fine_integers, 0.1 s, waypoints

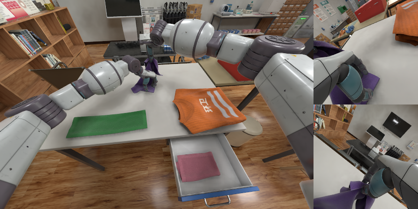R 991 -37 990, 17 3 -98, 97 16 17, 1, tips 21 46 154, 29 68 155, 5 67 155. L 862 -19 828, 0 1 -100, -62 78 1, 47, tips 21 -24 153, 30 -92 155, 6 -92 154. Base. Head -6 49. Camera 225 -8 1349, 66 -6 -75, -10 -100 0
99076,-3748,99001,19510,23080,2040,116,2133,4622,15412,2912,6828,15488,530,6729,15542,86155,-1924,82785,10376,-29645,-119,4739,2149,-2410,15301,2961,-9169,15460,589,-9209,15417,0,0,0,-983,8512

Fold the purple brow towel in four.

99096,-3737,99039,19374,23127,2098,0,2489,7736,14151,2883,5029,14729,645,5546,14957,86355,-1872,82702,9877,-29808,-100,4684,2143,-2373,15299,2966,-9164,15462,587,-9201,15422,-99,1,0,-1046,8632
